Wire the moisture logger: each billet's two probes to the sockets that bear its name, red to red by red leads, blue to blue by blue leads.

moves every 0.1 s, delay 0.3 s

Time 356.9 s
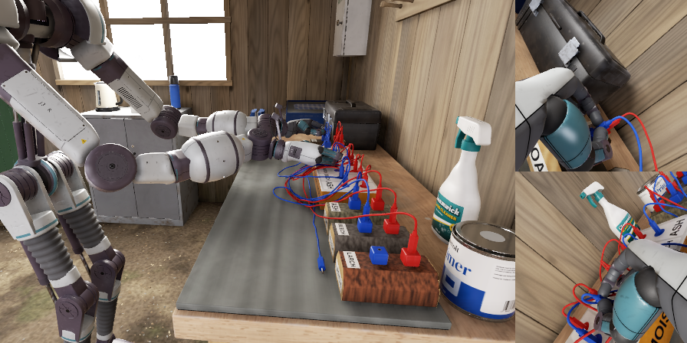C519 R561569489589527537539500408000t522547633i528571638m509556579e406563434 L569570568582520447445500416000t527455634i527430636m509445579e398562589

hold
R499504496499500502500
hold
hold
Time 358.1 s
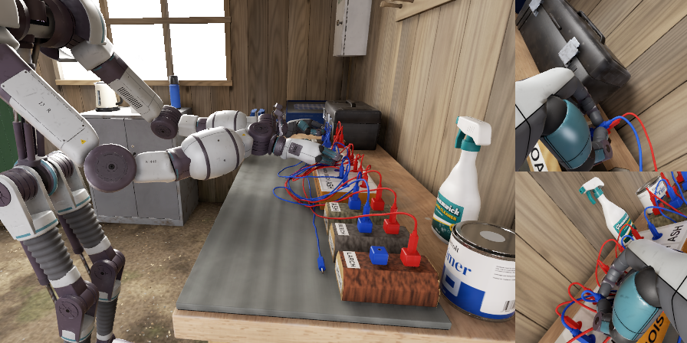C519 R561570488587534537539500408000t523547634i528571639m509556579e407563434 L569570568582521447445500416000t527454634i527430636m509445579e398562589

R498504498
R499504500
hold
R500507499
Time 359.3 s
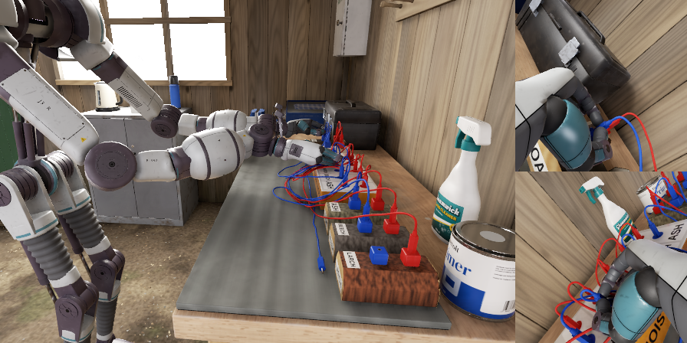C519 R561571488587533537539499408000t525547634i528571638m509556578e407562433 L569570568582520447445500416000t526454634i527430636m509445579e398561590

hold
hold
R501510498
R502505499
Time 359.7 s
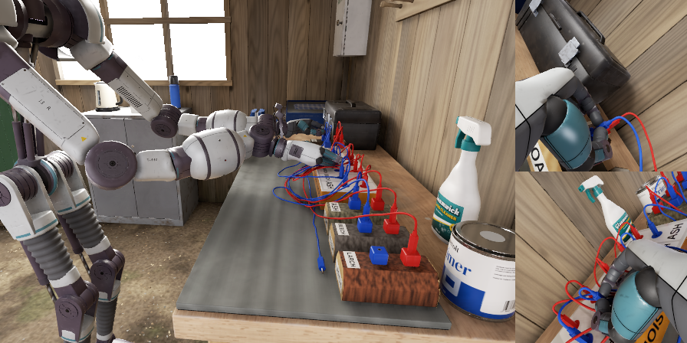C519 R561572487587534536539499408000t525547634i528571638m508556578e407561434 L569570568582520447445500416000t526454634i527430636m509445579e398561590

R502504499
hold
hold
R502504499
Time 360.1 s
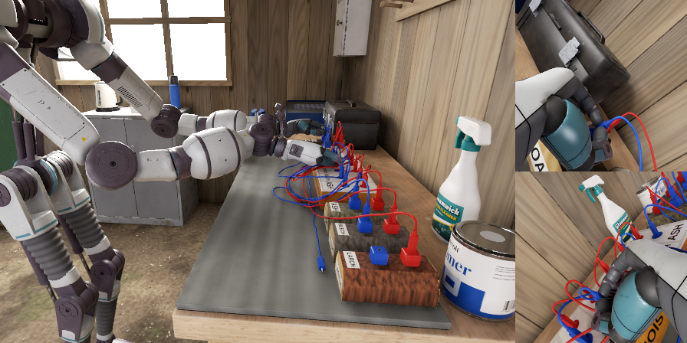C519 R561572487586535536539500408000t525547634i528571638m508556578e407562434 L569570568582521447445500416000t527454634i527430636m509445579e398561590

R503503499i505475483
Rt502517489i503482487m500499504
Rt501503496i501496494m500499507
Rt500492500i499507497m500498511
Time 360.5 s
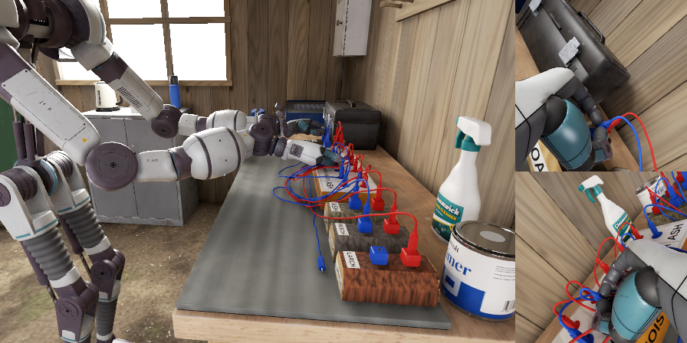C519 R561572487587535536539500408000t524547634i527571638m509556578e407562434 L569570568582521447445500416000t526454634i527430636m509445579e398561590

Rt501491500i499509498m500500509
Rt501490501i498509499m500501511
Rt500495500i499504500m500502510
Rt500499500m499502510
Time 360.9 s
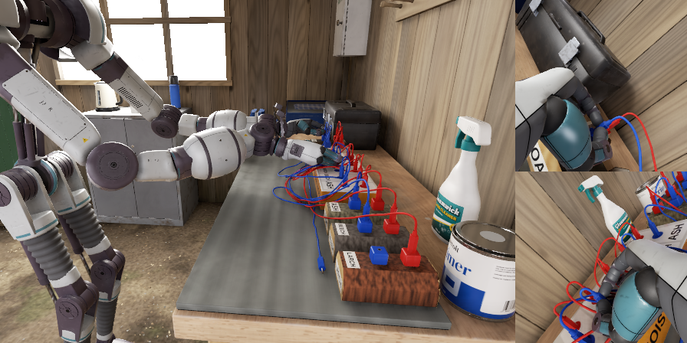C519 R562571487587534536538500408000t524544633i527573635m509553585e407562434 L569570568582520447445500416000t526454634i527430636m509445579e398561590

Ri500499501
Rt500501500
hold
hold
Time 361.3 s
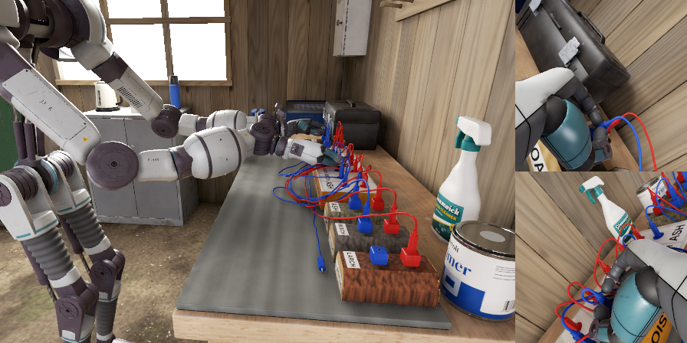C519 R562571487587534536538500408010t524537633i526580635m508554597e407562434 L569569568582520447445500416000t526454634i527430636m509445579e398561590

R501503499
R501500499m500500501
R501498500m501500500
R501495500
R500494500m500500498
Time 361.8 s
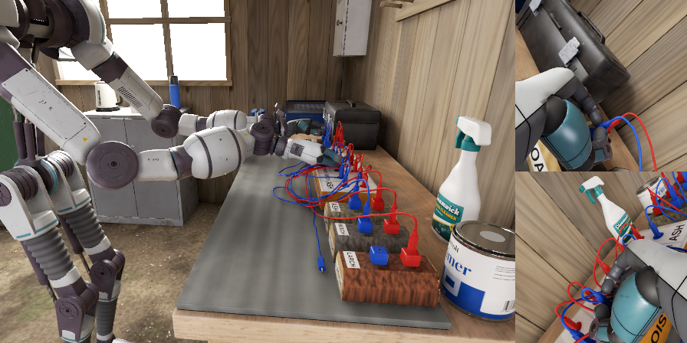C519 R562570487587534536538500408009t524537633i526579636m508555598e407562434 L569569568582520447445500416000t526454634i527430636m509445579e398561590

R500496500m500499497
R500499501 Lt503477486i505521486
R501500501m500499497
Rm500500498
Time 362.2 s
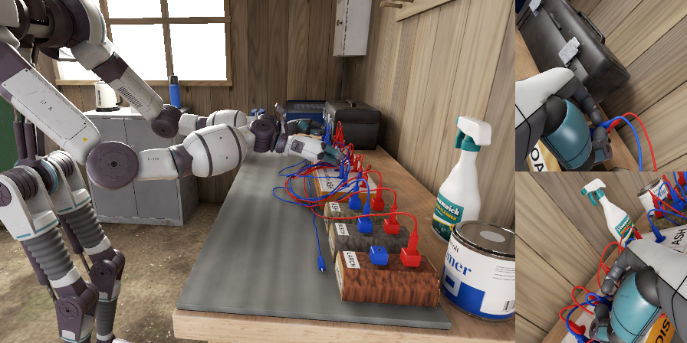C519 R562567487587534536539500408009t524538633i526579636m508555596e408561434 L569569568582520447445500416000t526454634i527430636m509445579e398561590

hold
R500502500
hold
hold
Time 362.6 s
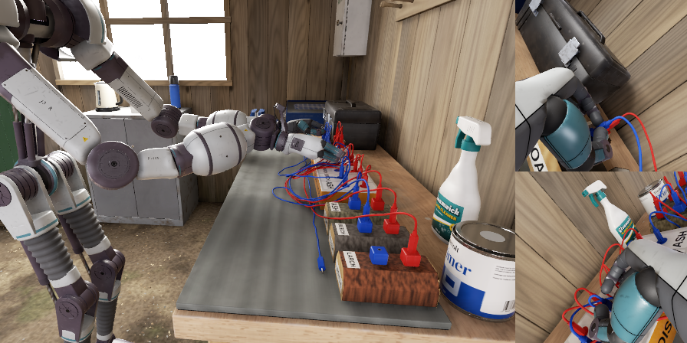C519 R562567487587534536539500408009t524538633i526579636m509554593e408561434 L569570568582520447445500416000t527454634i527430636m509445579e398561590

hold
R501501500
R501500500
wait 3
Rt500503500i501496500
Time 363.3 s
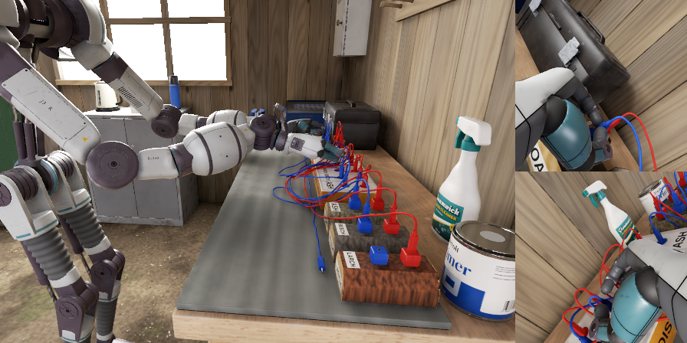C519 R562566487587534536539500408009t524538633i526579636m509554593e408561434 L569570568582521447445500416000t527454634i527430636m509445579e398561590

Rt500505500i501495500
Ri501495500
Ri500495500
Rt500502500i500495500
Rt500502500i500495500
Rt500503500i501494500
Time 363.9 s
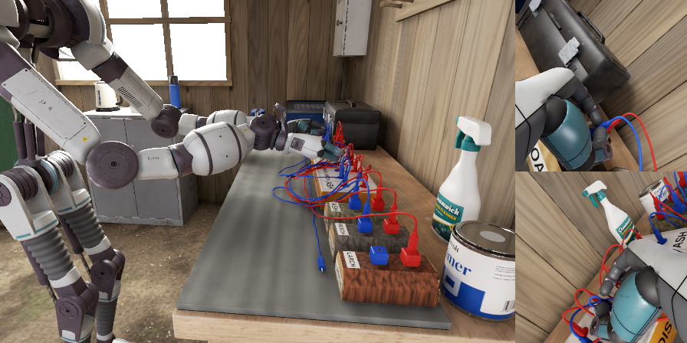C519 R562566487587534536539500408001t524542634i527574636m509554593e408561434 L569570568582521447445500416000t527454634i527430636m509445579e398561590

Rt500504500i501495500
Rt500504500
Rt501504497i501495497m500500499
Rt502513493i503487492m500500497
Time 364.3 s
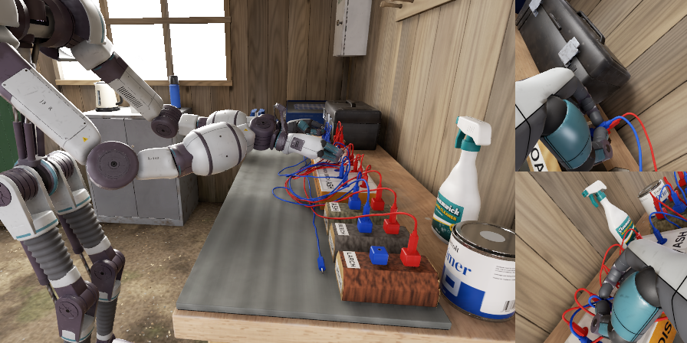C519 R562566487587534536539500408000t524544634i527568636m509554593e408561434 L569570568582521447445500416000t527454634i527430636m509445579e398561590

Rt503522487i504479486m500499496
R501502500t503524486i502478485m500499496
R501504498t503523486i499484489m500500496e501500496
R501508498t504521488m500500496e501500496
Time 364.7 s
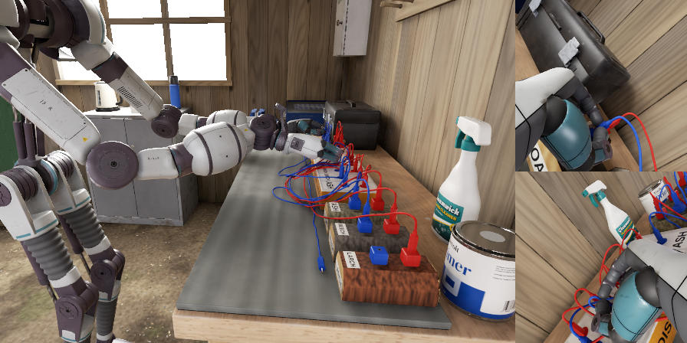C519 R562567487587534536539500408000t525547633i533561633m509554591e408561434 L569570568582521447445500416000t527454634i527430636m509445579e398561590

R502510499t504518490i502485491m500500496
R502511500t503516491i502487492m500500496
R501512499t503514493i502489494m500500497
R500512498t503511495i501492496m500501498
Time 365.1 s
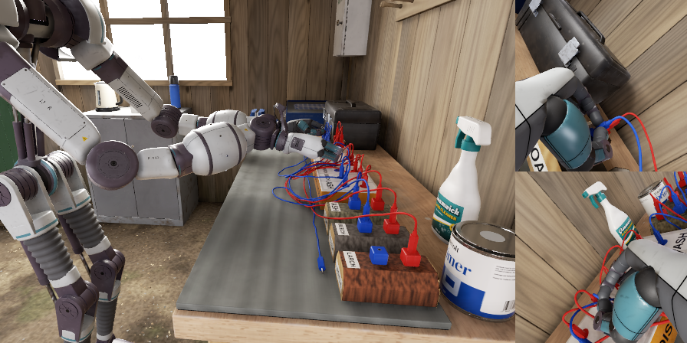C519 R562566487587534536539500408000t523548633i529562633m509554586e408561433 L569570568582521447445500416000t527454634i527430636m509445579e398561590

R500511498t502509496i500494497m500501500
R499513499t502506497i500496498m500501502
R498514500t502505498i500498499m500500503
R498516500m500500504
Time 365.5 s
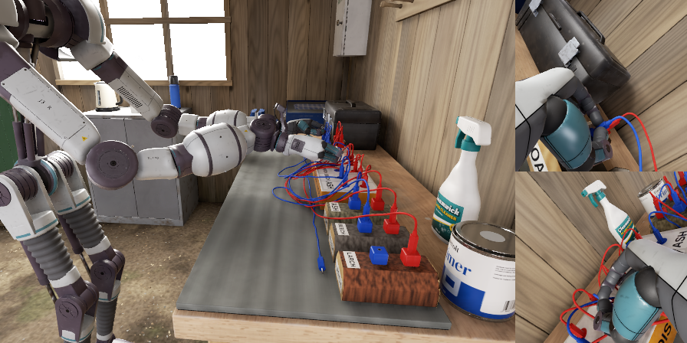C519 R562567486587534536539500408000t523547634i528562634m509554583e408561433 L569570568582521447445500416000t527454634i527430636m509445579e398561590

R499518501i500497499
Rt503506498i501496499
R500518501
Rt503507497i501495498
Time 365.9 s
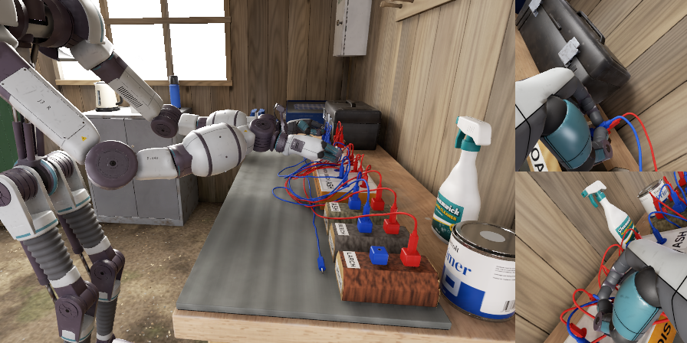C519 R562567487587533536539500408000t522547633i528563634m509554587e408561433 L569570568582521447445500416000t527454634i527430636m509445579e398561590

R501518499
Rt502508496i500494497
hold
hold
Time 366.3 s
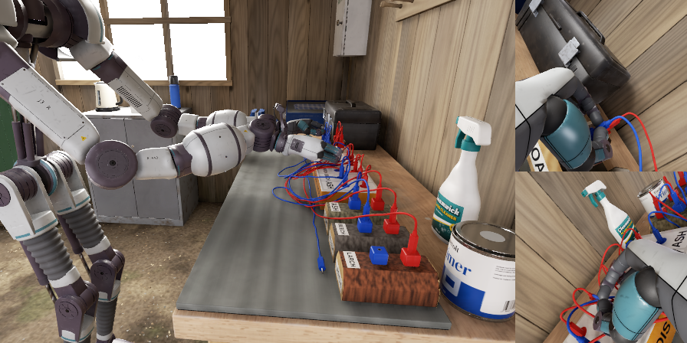C519 R562567487587534537539500408000t523547633i529562634m509555587e408561433 L569570568582520447445500416000t527454634i527430636m509445579e398561590

Rt503510496i501493497m500500499
hold
R501515499t503511495i502492496m500500498 L502503500t502480488i504518488
R502510499t503512495m500500497 L504501500t501484491i503515491m500499499
R503506499t503510496i501493497m500500498 L504500500t500492496i501508496
Rt500504497i496500499m500500503 Lt500499500i500500501m500501500
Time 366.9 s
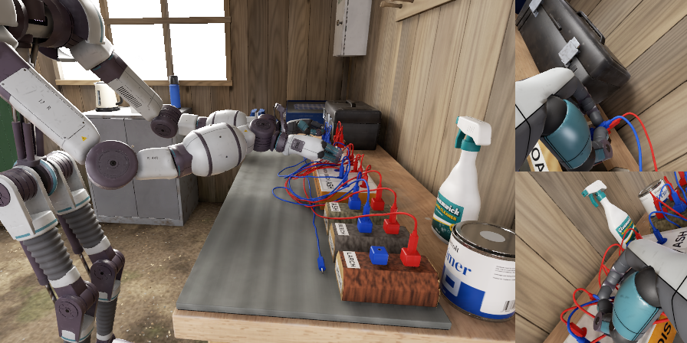C519 R562567487587534537539500408000t522547633i528562633m509555586e408561433 L569570568582520447445500416000t527454634i527430636m509445579e398561590

Rt498497499i494508501m500500507 Lt500501500i500499500m500501501
Rt500495499i496511501m500500507
Rt500495500i497511501m500500505 Lt501500500i500498500
Rt500495500 Lt501500500
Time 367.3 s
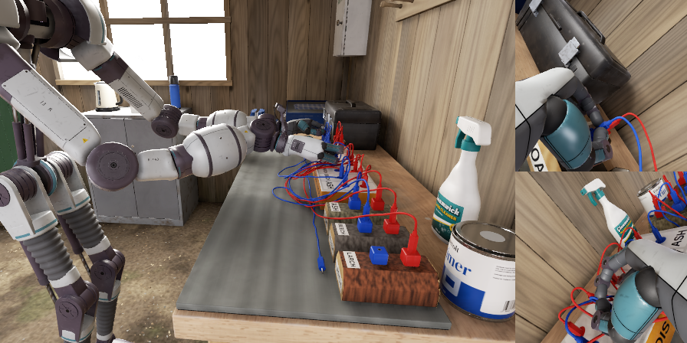C519 R562568487587534536539500408000t524547634i531564634m509554586e408562433 L569569568582521447446500416000t526456634i527430636m509444578e398561591

Rt500498500i499502500 Lt502503500i499495500
Lt502503500i499496500
Rt500501500 Lt502503500
hold
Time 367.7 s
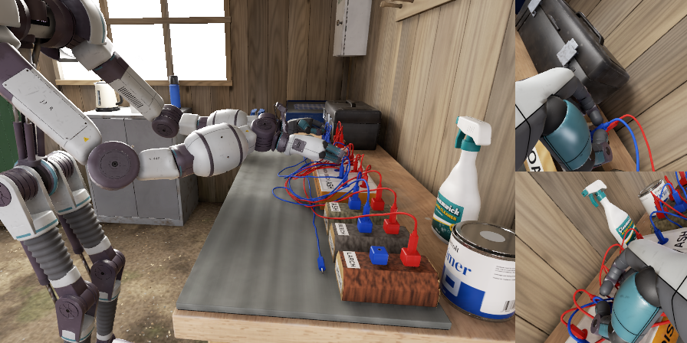C519 R563567486587534536538500408004t524541633i527576635m509554593e408561433 L570568568582520447445500416002t525458634i527427637m509445579e399561591

Rt500499500i499502500 Lt500503499i500498499m500501504
Lt499502499m500500507
Lt498501499i500499499m500500507
Lt497498500m500500508
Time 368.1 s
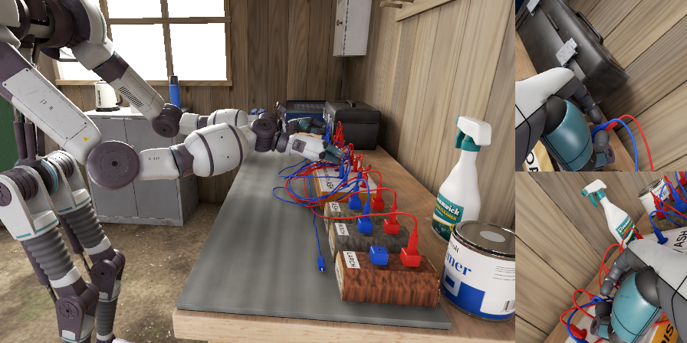C519 R563568486587534536538500408003t524541633i527575635m509554593e408561433 L570568568582521447445500416006t527461634i526424636m509445579e399560590

R497503499 L498504502m499500507
R493502498 L494503504m499500506
R489499496 L489500507
R484495494e490508487 L484497510
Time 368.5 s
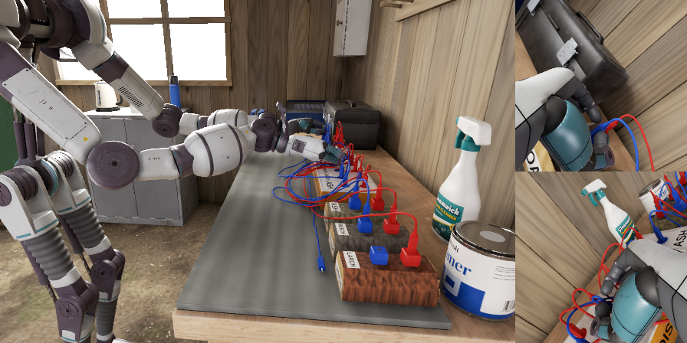C519 R563568486587534536539500408005t524540633i526577635m509554593e408561433 L570569568582521447445500416006t524461633i526423635m509446589e399560591

R483488492e491507485 L483495510
R485482490500501501500e493505486 L486493508501500502500
R486475483499502503500 L488491507501498504500
R483472472499504507500 L487491508502496507500
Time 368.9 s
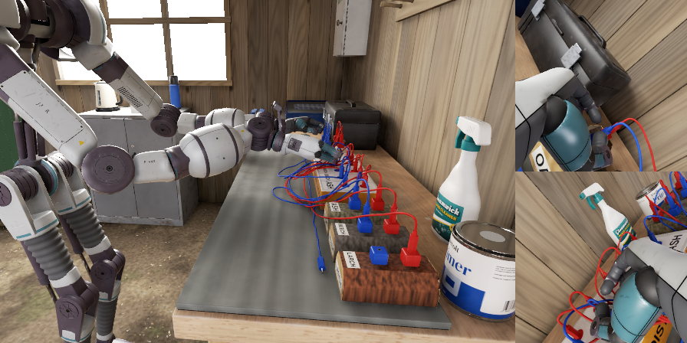C519 R558565484587534536538500408005t524540633i526577635m509554593e404564428 L565567571582521447446500416006t524460633i526423636m508445592e393560596

R480473462499505509500t500501500i500499500e500495471 L485493507503495509500
R480478456499506510500t500503499i500497499m500500498e504490461 L485492507504495510500t500498499i500503499m500500499
R481483452498506510500t500501500i500499500m500500501e499495471 L486495505504495511500t500499500i500502500m500500501
R482490451498506510500t500502499i500498499m500500499e493502480 L487499504504495511500m501500500
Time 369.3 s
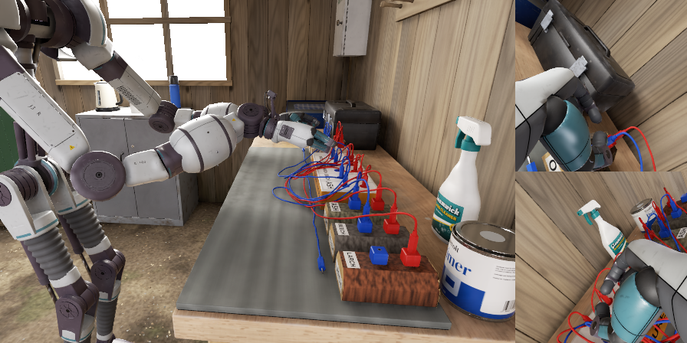C519 R549552472586541531533502406005t524540633i526577635m509554593e403564420 L559562575583529452450498413006t524460633i526423636m508445592e390556605

R483491450499506509500t500499501i500500501m500500501e493501479 L488497505504495510500t500498499i500503499m500500498
R483493449499506509500e494498476 L489497506504495510500t500501500i500501500m500500501
R483496449498506509500t500499501e493497475 L489498504503495510500t500500501i500499500m500500501
R484498448498506509500e493496475 L489499503503495510500t500500501i500499501
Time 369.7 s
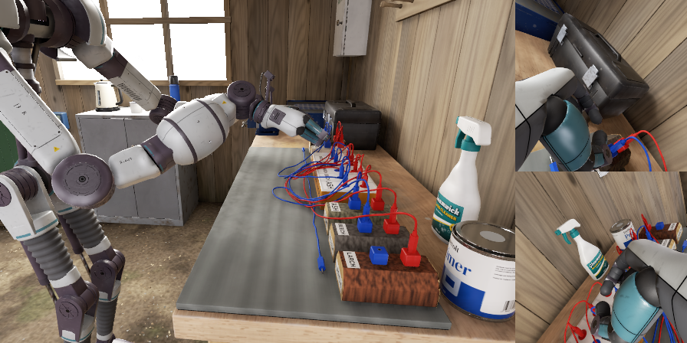C519 R541546451582553523525504403002t524542632i527575635m509554592e401563408 L552561578581544461458496409003t524459633i527425635m509445592e390551612

R485500447499506509500e493496475 L489500503504495510500i500499500
R485501448499506508500e492496475 L490500504504495510500
R485503449498506508500e492496476 L491502504504495510500
R485504448498506509500e492495476 L491502503503495510500
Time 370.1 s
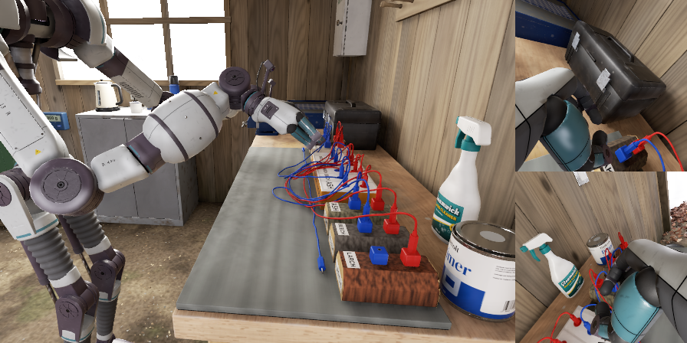C519 R534545428576563515516505401003t524541633i527575636m509554592e398562397 L547560580576557469466495406003t524459633i527425636m509446593e392547614

R485507448499506509500e492494477 L491502503503494511500
R486508449499506509500e491494477 L491502502504494511500
R486511450499506509500e491494479 L492504502504495510500
R486514450498506509500e490495480 L492505502503495510500
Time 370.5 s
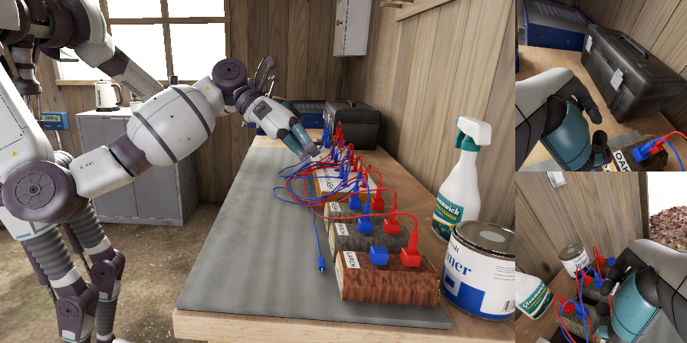C519 R527547405569572508507504400003t524541633i527575636m509554592e394560387 L543561582569569478475495403003t524459633i527425635m509446593e395545613

R487517452498506509500e490495481 L493505503503494510500
R487521453498506510500e491495483 L493506502504494510500
R489526458499506509500e491497486 L494508501504495510500
R491531466499505507500 L496509501503495509500
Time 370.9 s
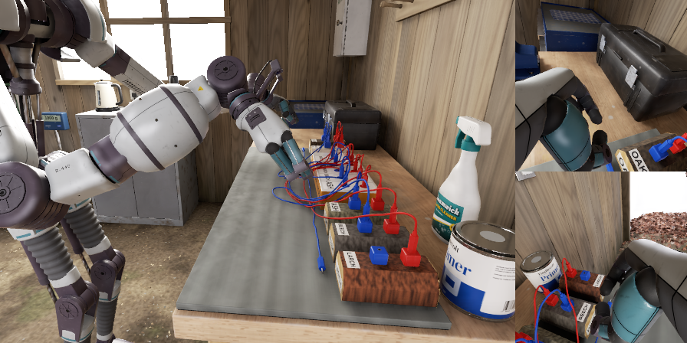C519 R521553383559581501498502400003t524541633i527575636m509554592e390558378 L539563584560579487483497401003t524459633i527425635m509446593e400544611

R494529477499503505500 L497509501502496507500
R497522490 L498509501
R499512497 L499506501
R499505500 L499504501
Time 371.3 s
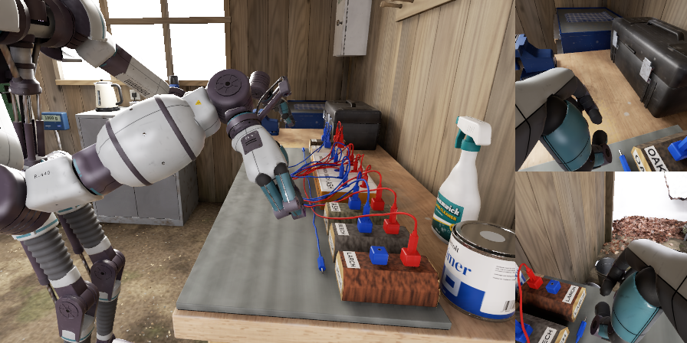C519 R517565368550587496491500400003t524541633i527575636m509554592e386558373 L536567584550586495491499400003t524459633i527425635m509446593e404544608

hold
hold
hold
hold
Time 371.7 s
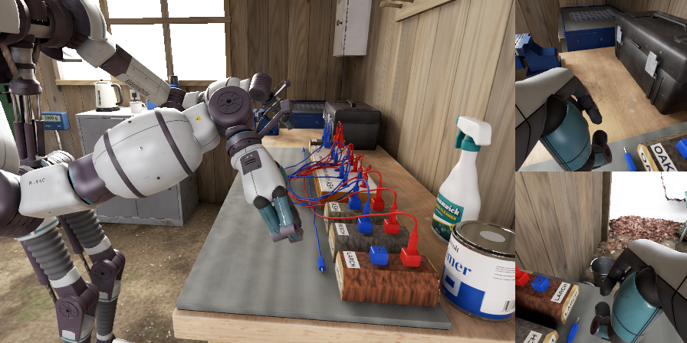C519 R516568367550587496491500400003t524541633i527575636m509554592e385558373 L536568585550587495491500400003t524459633i527425635m509446593e404544607

hold
R500499501
hold
R500499500
hold
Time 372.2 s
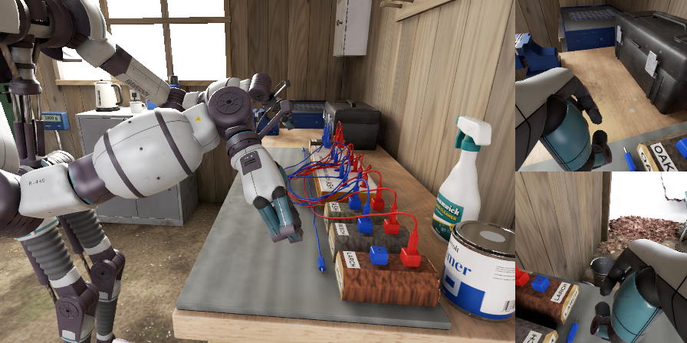C519 R516568367550587496491500400003t524541633i527575636m509554592e385558373 L536568585550587495491500400003t524459633i527425635m509446593e404544607

hold
R505504502t500501499i500498499 L504503498t500499500i500501500
R512508505t501503498i501496498m500500498 L509506495t500497499i500503499m500500498
R521515508t500501500i500499500m500500501e515498511 L516512490t500499500i500501500m499500500
R527519509t500502499i500498499m500500499e519497514 L520515487t500498499i500502499m500500498
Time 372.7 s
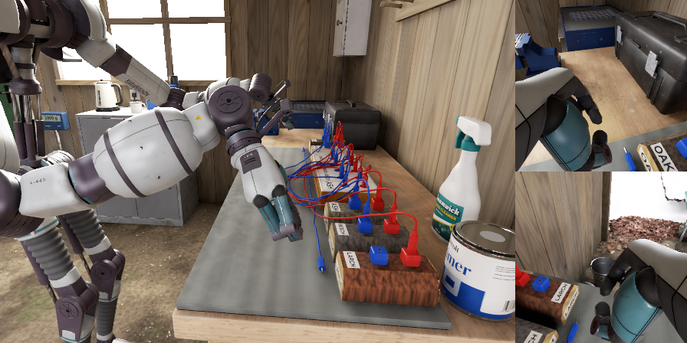C519 R517568368550587496491500400003t524541633i527575636m509554592e385558374 L536569584550587495491500400003t524458633i527425635m509446593e404544607

R528525509t500500501i500501501m500500501e518498517 L521519487t500501500i500500501m500500501
R524528510500500499500e515500517 L520520488
R516528507e508502513 L517522489
R509527504e503503509 L514525491
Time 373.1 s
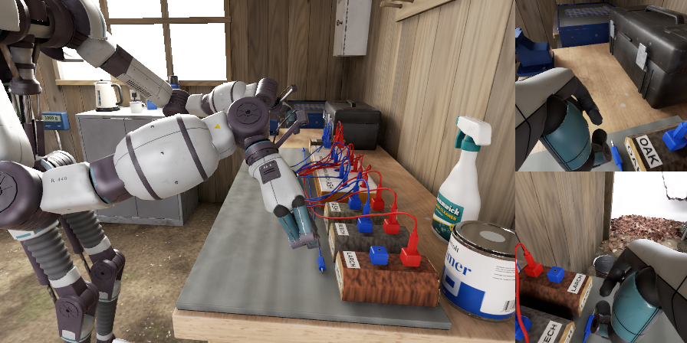C519 R528577372549587496491500400000t524543632i527573635m509554592e393557380 L544575580549587495491500400000t524457633i527427635m508446592e410546599

R504520501 L509524494501500499500
R501512500 L505521497
R497507500 L501517498e500502497
R494505500 L500510500
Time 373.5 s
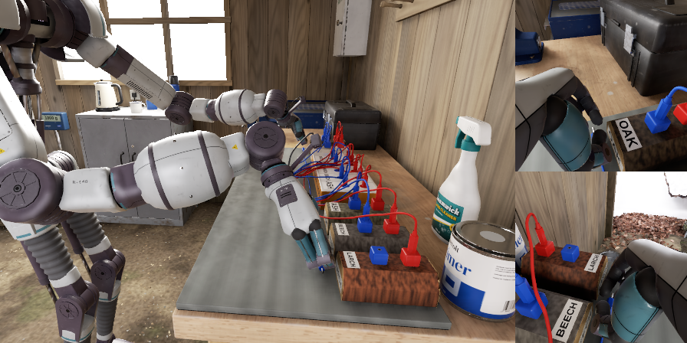C519 R533588374550587496491500400001t524543633i527574635m509554592e395558384 L551585576550587496491500400001t524458633i527426636m509446593e414547592

R491503501 L498505501
R488503501t498499501 L495506501
R486503501 L491504501
R485503501 L488502501t498500501
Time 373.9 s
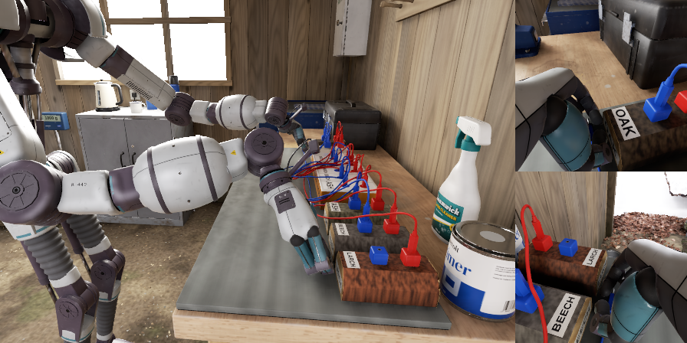C519 R530589374550586496491500400000t526544633i527574635m509554592e393559384 L550590576550586496491500400001t526457633i527426636m509446593e414548591

R484502502t497498501 L487500502
R485502501 L486500502
R487503501t496497501 L485500501t498500501
R490501501t496496501i499502500 L486500501
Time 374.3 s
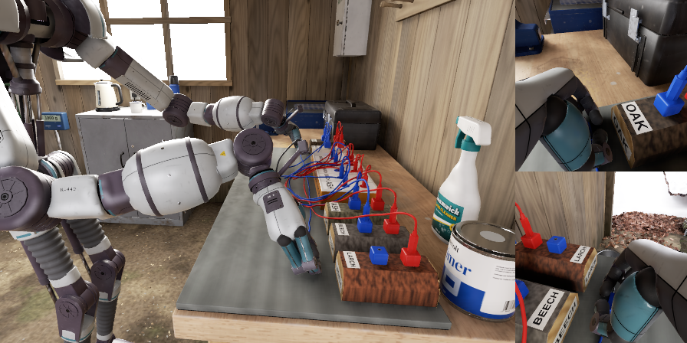C519 R524589375550586496491500400000t526544633i527574635m509554592e388562383 L545591576550587496491500400001t525457633i527426636m509446593e410550594

R495491500e498498494 L489500501
R499479499499499500500t498497501e503494492 L492499501t498502500i500498499
R500474498497494502500t501500500e502491487 L496489501
R499479498495489505500t502501500e499489482 L499479501500501501500i500499500e503492508
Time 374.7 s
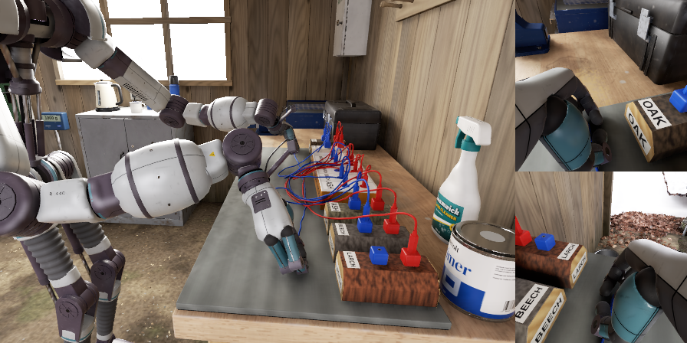C519 R520588375550587496491500400004t522541633i527575635m509554592e385563381 L540591576550587496491500400000t524457633i527426636m509446593e405551597

R498483496494486507500 L500474502503506502500t501501500e503487513
R497487496494484507500 L499478503506511504500e500485517
R497491497494484507500 L498485503507514505500e498486519
R497491497494484507500 L498487503508516505500
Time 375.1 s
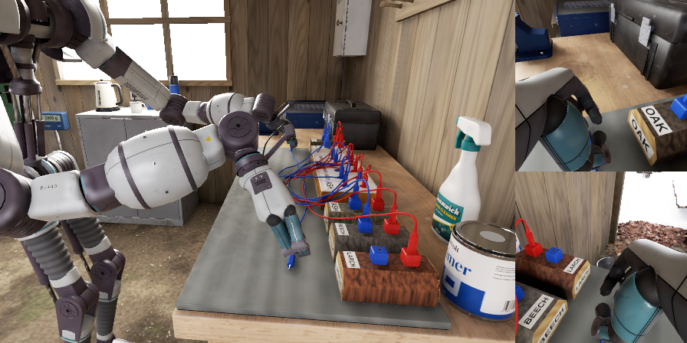C519 R520578373544590496508492401004t524541634i526576636m509554592e385558374 L539582577548588496485503401003t523459633i527425635m509446593e405548601

R497493497494484507500 L498490504508517505500
R497493498493483506500 L498491503507516505500
R497494497493484506500 L497493503507516506500
R497495497494484507500 L497494503508516506500
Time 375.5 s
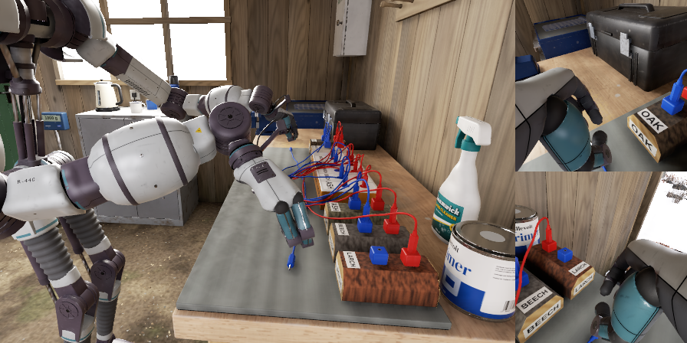C519 R518574372536593497533484407004t524541634i526576636m509554592e382553365 L538577579540592496462513408004t524459634i527425636m509446593e404542609

R497496497494484507500 L498494504508516505500
R497497497494484507500e494484480 L498495504507516505500e496483517
R497498497494484507500 L498495503507516505500e497483517
R498497498494484507500 L498495502507516505500e497484515
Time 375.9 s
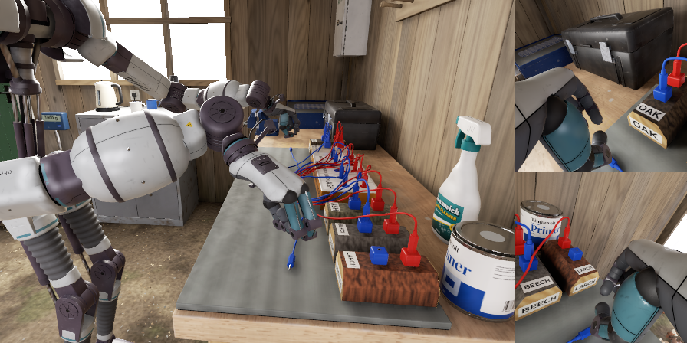C519 R517573371527596494556479420004t524541634i526576636m509554592e380548357 L536575580531595499440519422004t524459634i527425636m509446593e403537616

R497499498494484507500 L498499503507516505500
R498497497494484506500 L498497504508516505500
R497499497494484507500 L498498503508516505500
R497501498494484507500 L498499502507516506500
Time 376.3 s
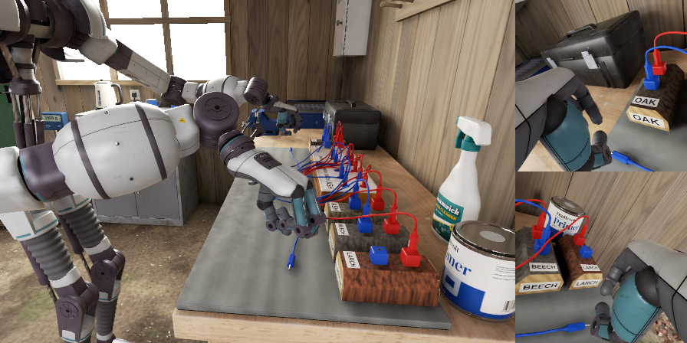C519 R515572370520597490573478436004t524541634i526576636m509554592e378541349 L535573581525597503424521439004t524459634i527425636m509446593e401530623

R498500498494484507500 L498499502507516506500
R499500499494484507500 L498499503507516505500
R498501498494484507500 L498501503507516505500
R498502499494484506500 L499501502508516505500
